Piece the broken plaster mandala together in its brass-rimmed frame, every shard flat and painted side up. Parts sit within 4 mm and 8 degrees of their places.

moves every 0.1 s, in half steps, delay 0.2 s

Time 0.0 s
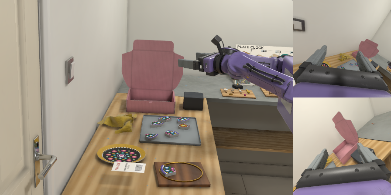C517 R598625819412507547546540580094e595593734 L541578641428507569568489572094e632589538

hold
B500500504
B500500513
B500500527
L501500496 B500500541
R497498497 B500500553
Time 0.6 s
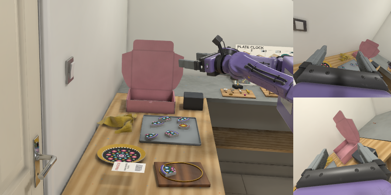C517 R595626818411507545544540581094e594593733 L541578638427507568567489574094e634589538

B500500563
R497498497 L501500498 B500500571
B500500576
R500500498 B500500579
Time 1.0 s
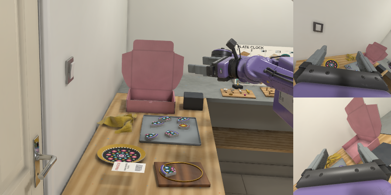C517 R572625803405507530531539587094e585593720 L547578617417507555554488583094e652589533

L501500498 B500500581
B500500580
B500500575
B500500568
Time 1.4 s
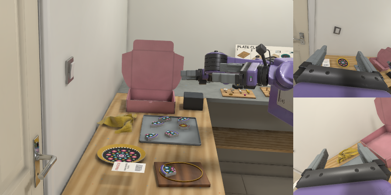C517 R543626775401507508510539591094e576593698 L562578588407507535534489593094e683589530

B500500559
R500500502 L499498502 B500500549
B500500537
R501500504 L497500503 B500500524
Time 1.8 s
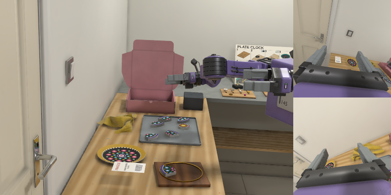C517 R526625747401507490493539592094e571593677 L579578568402507517516488598094e710589534

hold
R501500506 L497500505
hold
hold
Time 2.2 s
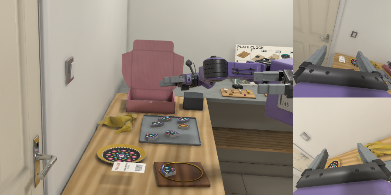C517 R521625738402507484488539591094e571593669 L585578562401507511510488599094e720589537

R500500500
hold
hold
hold
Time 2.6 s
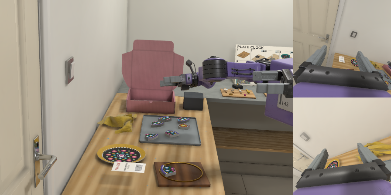C517 R521625739402507484488539591094e570593669 L584578563401507511511488599094e719589537

hold
R498498500494500501500
R494494499483500504500
R486488501465502510500
R478480501442502516500
R472470503417500524500
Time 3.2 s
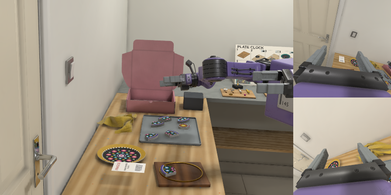C517 R521625739402506484487542590094e570593670 L584578563401507511511488599094e719589537

R466458502395496532500e489436556
R462444503374490541500e491424566
R458432506354482552500e497414579
R461418509337474564500e504404594
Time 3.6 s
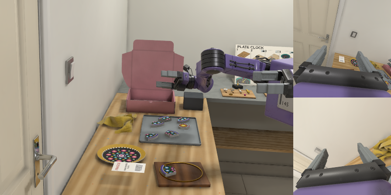C517 R517621740402487485481573566094e569584676 L584578563401507511511488599094e719589537

R467406516323464578500e514402608
R473396525317456594500e525404621
R478412546327472608500e527422636
R485454572346512601500e521454647
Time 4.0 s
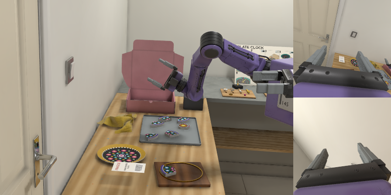C517 R510608741415448504448584485094e569569690 L584578563401507511511489599094e719589537

R489506589360552577500e515486653
R496548592362574550500e512512651
R502574578353578532500e515528647
R507586554345572523500e521538639
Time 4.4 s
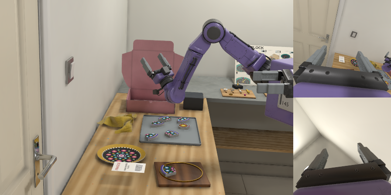C517 R507598751453436561420501440094e572560714 L584578563401507511511488599094e719589537

R508590525339562516500e523548628
R503582497341552514500e526556617
R498568476345540513500e527560604
R491546463351532516500e528562590
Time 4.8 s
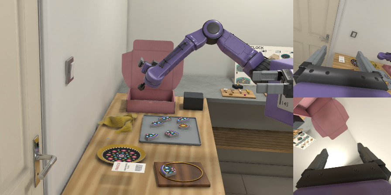C517 R507611761497507600409458500094e575565737 L584578563401507511511488599094e719589537

R487526456364524517500
R485506456381516517500
R487494462399512516500
R489486472419508516500
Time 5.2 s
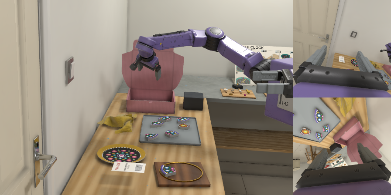C517 R506621757511580558418474551094e579575753 L584578563401507511511488599094e719589537

R491486482443506512500
R495490489465502507500
hold
hold
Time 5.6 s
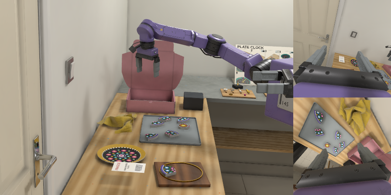C517 R504619751505599511423497564094e582583760 L584578563401507511511488599094e719589537

hold
hold
hold
R487510491497502505469
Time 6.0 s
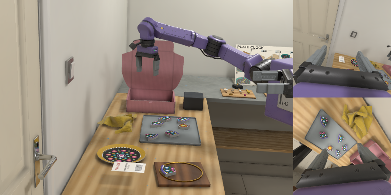C517 R504618750504600503423501564094e583584760 L584578563401507511511488599094e719589537

R472522480492502508500
R454540464483502514500
R441554453478500518500
R433574438471500524500
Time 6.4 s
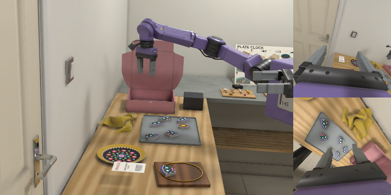C517 R502620749501600501423500564063e582585760 L584578563401507511511488599094e719589537

R434588425468500528500
R447602418464502531500
R465610416463502534500
R490614418462502532500
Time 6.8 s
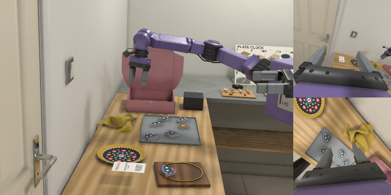C517 R491633739489598486423500564063e580589759 L584578563401507511511488599094e719589537

R514614422462502532500
R540610428462502532500
R558604434462502532500
R570594442464500531500
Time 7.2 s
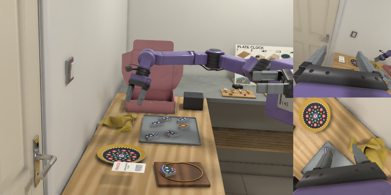C517 R489651726472590467424500565063e584600765 L584578563401507511511488599094e719589537

R574584449466500529500
R571572460471500526500
R560562469474500521500
R546552478480500517500
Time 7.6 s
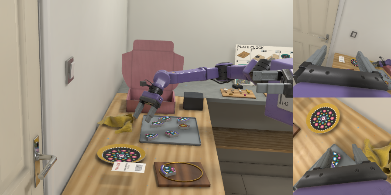C517 R500667717457576451425499566063e600617773 L584578563401507511511488599094e719589537

R534542486484500512500
R518528491
R509514496495500503500
hold
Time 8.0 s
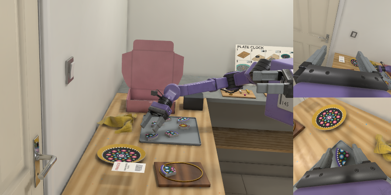C517 R508675713450566444425499566063e612629774 L584578563401507511511489599094e719589537

hold
hold
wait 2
R500514500
R502526500
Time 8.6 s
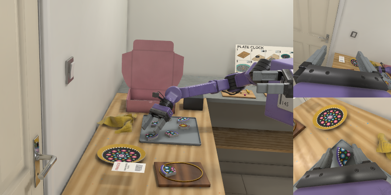C517 R508677713449564442425500566063e614631774 L584578563401507511511488599094e719589537

R502534500500498500500
R502532500
hold
R500510500
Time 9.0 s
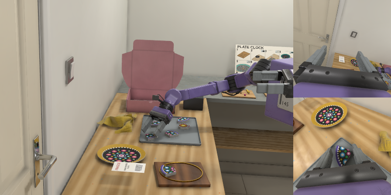C517 R509681713450564442425500566063e614632773 L584578563401507511511488599094e719589537

hold
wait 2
R500500500502500500460
R500500500502500500460
R500500500500500500460
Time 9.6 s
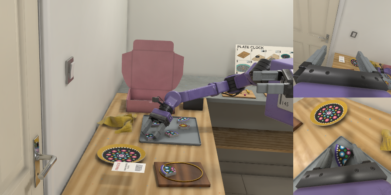C517 R508683713450564442424500565063e614632773 L584578563401507511511488599094e719589537

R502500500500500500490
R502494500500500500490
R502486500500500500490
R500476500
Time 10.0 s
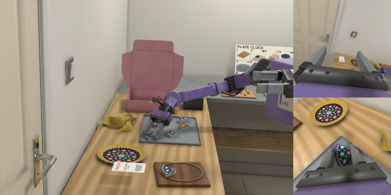C517 R508683713450564442424500565049e614632773 L584578563401507511511488599094e719589537

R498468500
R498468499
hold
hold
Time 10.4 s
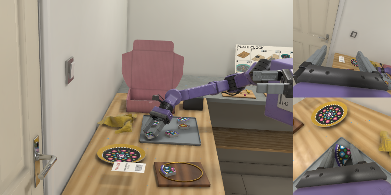C517 R509680713450564442424500565050e614631774 L584578563401507511511488599094e719589537

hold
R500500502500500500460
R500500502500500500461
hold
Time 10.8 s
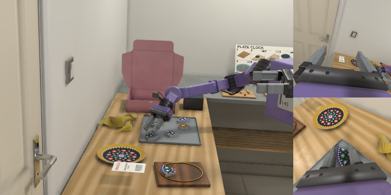C517 R508677713450565442424500565039e614631774 L584578563401507511511488599094e719589537

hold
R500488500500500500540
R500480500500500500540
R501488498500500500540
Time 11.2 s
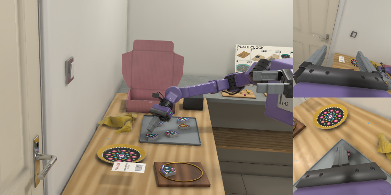C517 R509677713450565442424500565000e614631774 L584578563401507511511488599094e719589537

R501504498500500500524
R501512498
hold
hold
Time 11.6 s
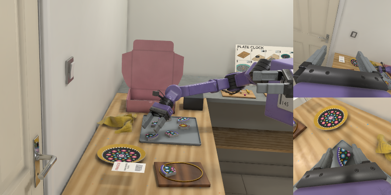C517 R509675713450565442424500565063e614630774 L584578563401507511511488599094e719589537

hold
hold
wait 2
R500514500498502500500
R500526498
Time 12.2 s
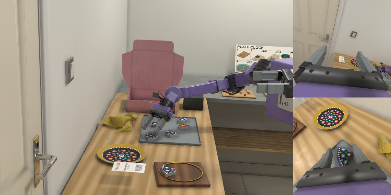C517 R509676712450564442424500565063e614631774 L584578563401507511511488599094e719589537

R500534498
R500532500
R500522500
hold
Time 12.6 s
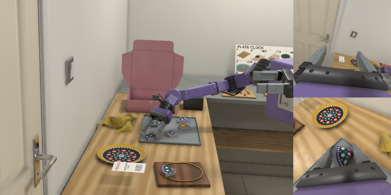C517 R509680712449564442425500566063e614632773 L584578563401507511511488599094e719589537

hold
hold
R500500500500500500460
R500500500500500500460
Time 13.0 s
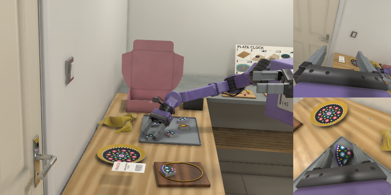C517 R509682712449564442425500566063e614633773 L584578563401507511511488599094e719589537

R500500500500500500460
R500500500500500500490
R500498500500500500490
R500490500500500500490
R500482500
R500472500
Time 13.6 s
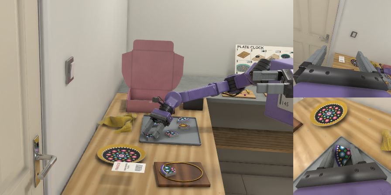C517 R509682712449564442425500566049e614633773 L584578563401507511511488599094e719589537

R500466500
R500472500
hold
hold
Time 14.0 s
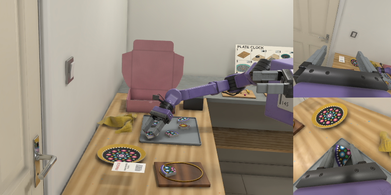C517 R509679712449564442425500566049e614631774 L584578563401507511511488599094e719589537

hold
hold
hold
Re496480507
Re490468511
